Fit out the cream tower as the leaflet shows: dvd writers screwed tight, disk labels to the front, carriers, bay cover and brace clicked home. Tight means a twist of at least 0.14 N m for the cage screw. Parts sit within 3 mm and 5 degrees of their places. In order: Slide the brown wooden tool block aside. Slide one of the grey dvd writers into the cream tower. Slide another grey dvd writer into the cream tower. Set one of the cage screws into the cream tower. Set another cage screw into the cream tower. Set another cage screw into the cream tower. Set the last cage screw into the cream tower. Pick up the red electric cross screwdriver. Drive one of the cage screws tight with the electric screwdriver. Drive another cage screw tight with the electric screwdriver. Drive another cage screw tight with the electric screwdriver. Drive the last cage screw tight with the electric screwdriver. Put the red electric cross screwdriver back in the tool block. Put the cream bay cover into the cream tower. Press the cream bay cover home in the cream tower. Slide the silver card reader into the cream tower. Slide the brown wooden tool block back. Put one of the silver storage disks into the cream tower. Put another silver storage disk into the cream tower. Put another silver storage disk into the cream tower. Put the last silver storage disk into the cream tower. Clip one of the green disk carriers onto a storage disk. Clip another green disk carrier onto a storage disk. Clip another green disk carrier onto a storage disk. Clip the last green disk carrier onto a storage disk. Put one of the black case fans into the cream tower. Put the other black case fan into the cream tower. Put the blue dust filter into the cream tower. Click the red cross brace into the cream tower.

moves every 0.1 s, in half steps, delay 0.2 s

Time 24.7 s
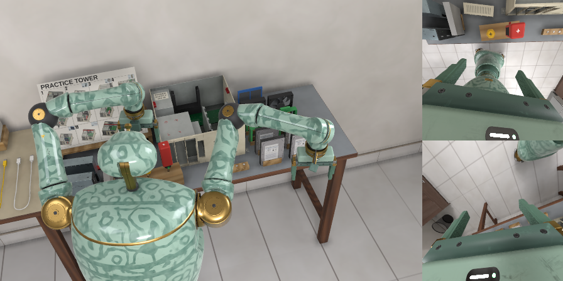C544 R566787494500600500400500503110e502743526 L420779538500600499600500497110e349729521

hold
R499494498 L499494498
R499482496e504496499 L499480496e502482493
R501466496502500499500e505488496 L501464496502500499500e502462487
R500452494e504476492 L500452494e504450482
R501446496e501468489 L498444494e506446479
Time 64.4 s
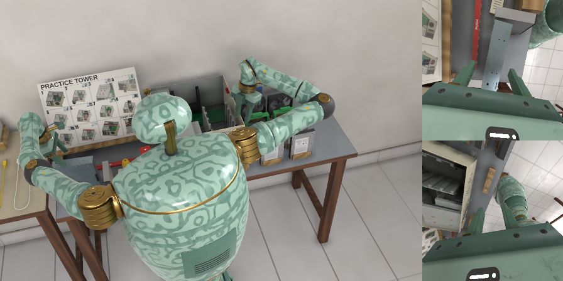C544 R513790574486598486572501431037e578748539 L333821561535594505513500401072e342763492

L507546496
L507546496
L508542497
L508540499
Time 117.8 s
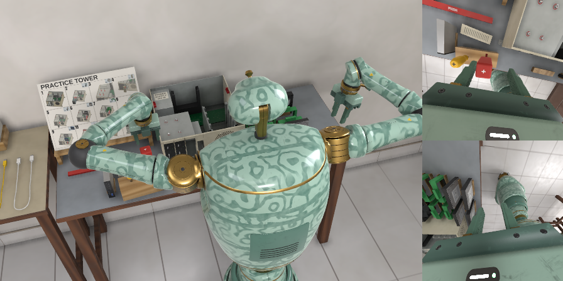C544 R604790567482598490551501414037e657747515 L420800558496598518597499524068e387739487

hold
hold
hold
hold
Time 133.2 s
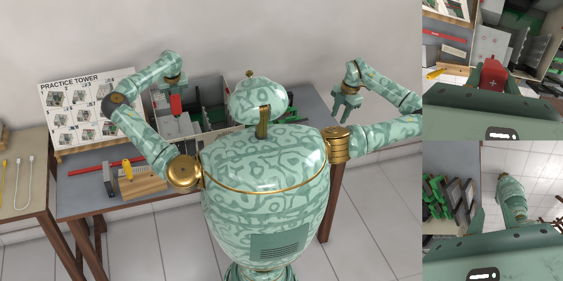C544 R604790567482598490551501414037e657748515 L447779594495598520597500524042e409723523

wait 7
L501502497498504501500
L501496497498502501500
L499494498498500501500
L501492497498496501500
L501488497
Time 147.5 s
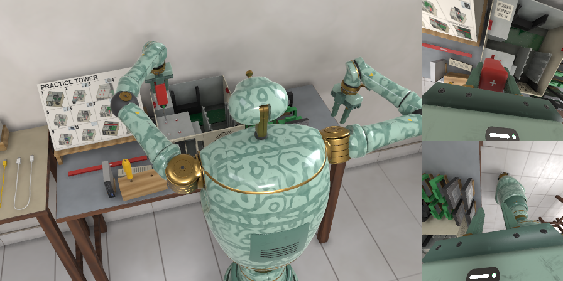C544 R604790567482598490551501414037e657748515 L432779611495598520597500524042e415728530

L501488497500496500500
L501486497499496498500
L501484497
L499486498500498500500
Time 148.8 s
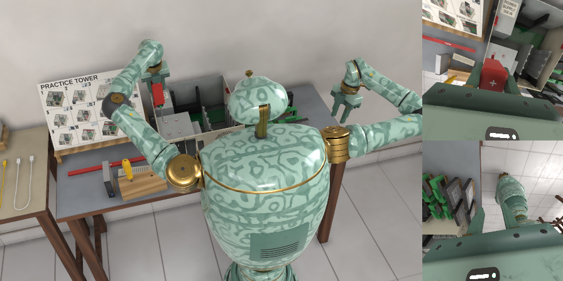C544 R604790567482598490551501414037e657748515 L429771601495598520596500527042e408724521

L472508391
L473520393
L474540403
L478560415
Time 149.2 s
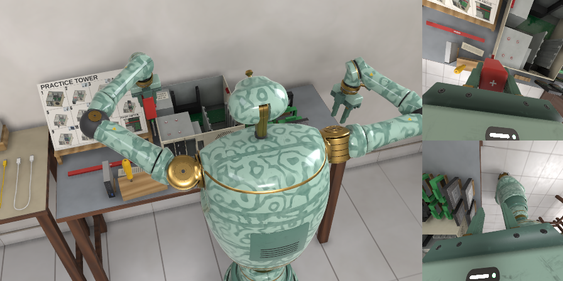C544 R604790567482598490551501414037e657747515 L423771578495598521596499528042e395724501

L483578430498498501500
L486588446
L491580467
L497560484
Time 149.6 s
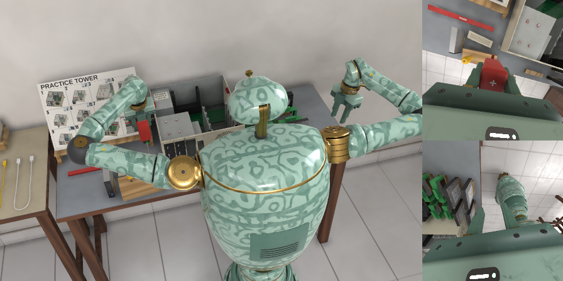C544 R604790567482598490551501414037e657747515 L418783560494598520596500529042e387735485

L500532494
hold
hold
hold
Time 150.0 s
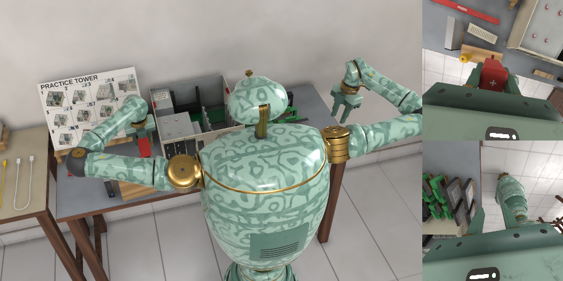C544 R604790567482598490551501414037e657747515 L416797555494598520596500529042e385741480

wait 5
L504510499
L506522498
L503524497500502500500
L501524497
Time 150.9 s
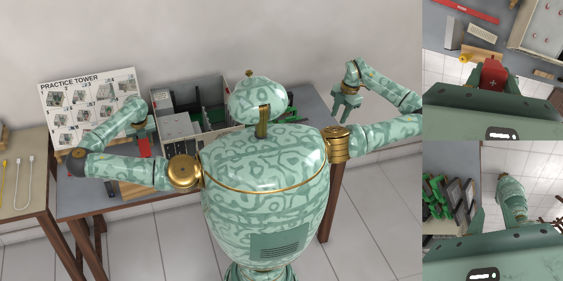C544 R604790567482598490551501414037e657747515 L416797555494598520596500529042e385742481

L501532497
L501540497
L499550498
L500554500
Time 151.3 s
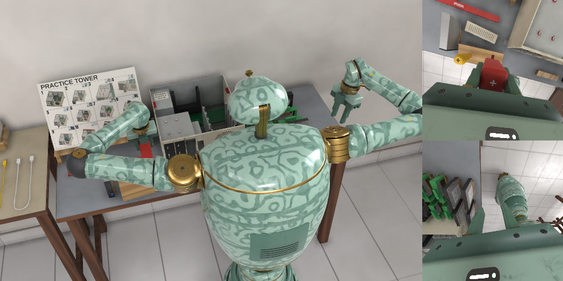C544 R604790567482598490551501414037e657747515 L417805555494598520596500528042e385743481

L499544498
L501530497
L501514497
hold
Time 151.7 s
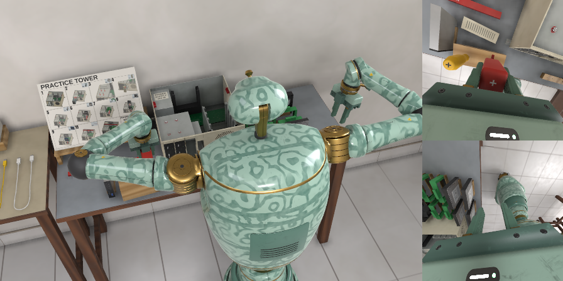C544 R604790567482598490551501414037e657747515 L417816555494598520596500528042e385746482

hold
L500500500500500500520
hold
hold
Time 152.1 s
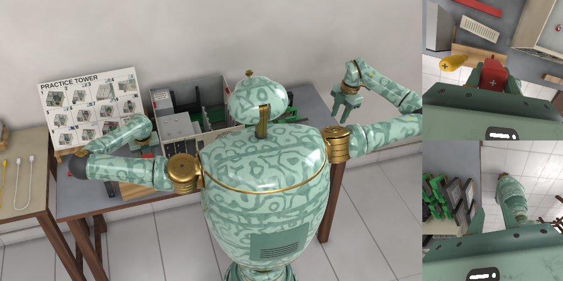C544 R604790567482598490551501414037e657747515 L417818555495598520596500528042e385747483

hold
L501482497e499488498
L501452497
L495430504497496499504
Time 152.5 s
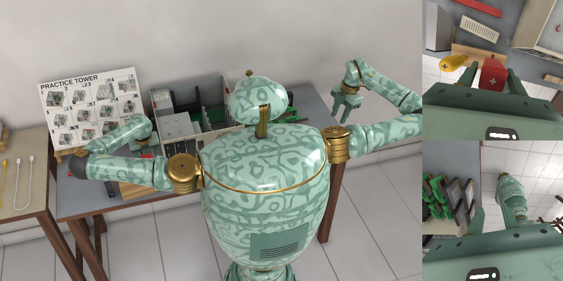C544 R604790567482598490551501414037e657747515 L417818555495598520596500528062e385747483

L484426509495488497500
L473440520492478496500
L463466529488470496500
L458486533488466496500
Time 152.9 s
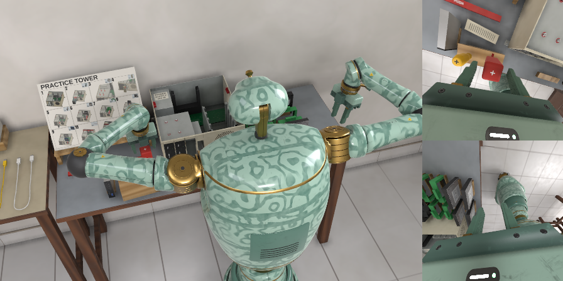C544 R604790567482598490551501414037e657747515 L416805556495598518595499532066e385743482

L456494532488466496500
L459502528489466493500
L465512527491464492500
L472524522491464492500
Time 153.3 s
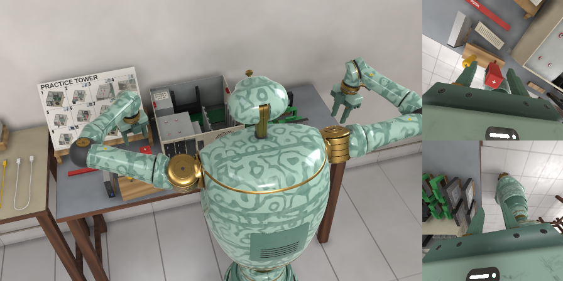C544 R604790567482598490551501414037e657747515 L407801563495600508584500554066e387739489

L478534516491466491500
L483544512491466491500
L488550508492466490500e508508529
L492552507494466489500
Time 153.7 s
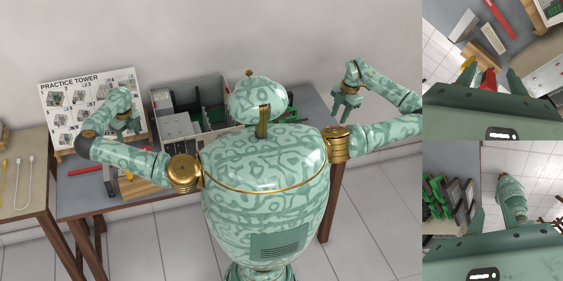C544 R604790567482598490551501414037e657747515 L401805567500600501569500572066e389739497

L492554507494464489500
L494556506494466489500
L494556506496466489500
L494556508498466488500e503542514
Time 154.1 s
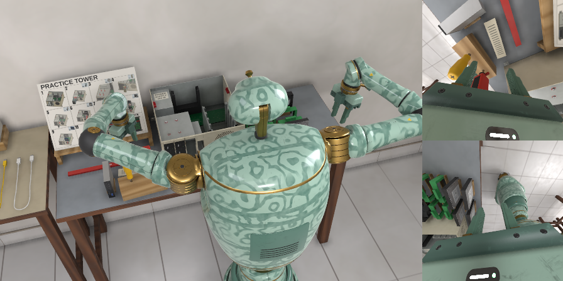C544 R604790567482598490551501414037e657748515 L398818570510599495545500590066e391742503

L494556508498464488500
L492556509498464488500
L492556509500466487500
L494552508500468487500
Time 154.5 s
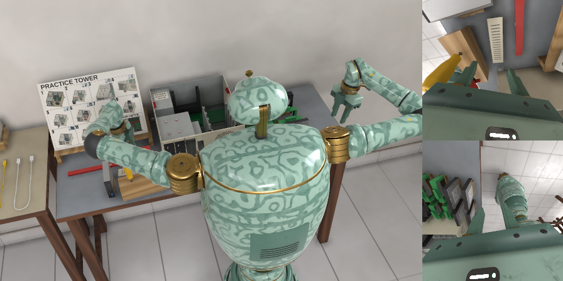C544 R604790567482598490551501414037e657748515 L397830571520598495519501598066e392750507

L494548508501470489500
L496534506502478493500
L499516503
L500502500502498499500
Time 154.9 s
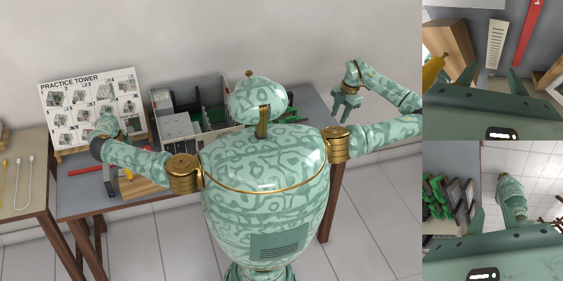C544 R604790567482598490551501414037e657748515 L396842574530595500495501600066e394757510

hold
hold
hold
L500498500
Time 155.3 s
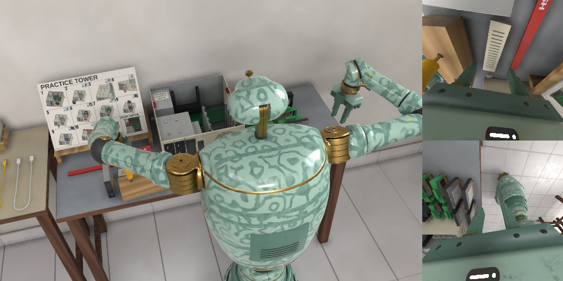C544 R604790567482598490551501414037e657748515 L396844574531595503490501600066e394759510

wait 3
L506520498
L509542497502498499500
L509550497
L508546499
